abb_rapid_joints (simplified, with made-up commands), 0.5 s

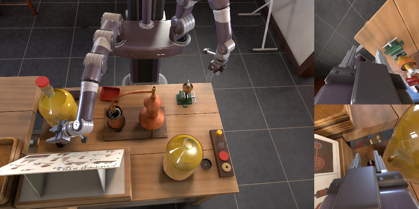R joints 12 80 -7 43 124 -71 -72, 605 -480 829, -10 -78 -62, -99 12 0, 41. L joints 35 -1 37 112 1 32 -1, 297 355 844, 0 -1 -100, 58 -82 0, 60. Torso joints 591. Base. Camera 1039 -84 1813, -50 9 -86, 9 99 6
T_ROB_R: MoveAbsJ [11.7,80.1,-7.2,43.0,123.7,-70.8,-71.6], v10, fine, tool0;
T_ROB_R: g_MoveTo 41.1;
T_ROB_L: MoveAbsJ [35.4,-1.3,37.3,112.5,0.6,31.8,-0.7], v10, fine, tool0;
T_ROB_L: g_MoveTo 59.9;
Set_torso [590.9];
Set_base [0.0,0.0,0.0];

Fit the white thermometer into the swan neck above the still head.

T_ROB_R: MoveAbsJ [11.9,81.3,-6.3,43.2,123.6,-70.0,-69.9], v40, fine, tool0;
T_ROB_L: MoveAbsJ [35.4,-1.3,37.4,112.5,0.6,31.6,-0.8], v10, fine, tool0;
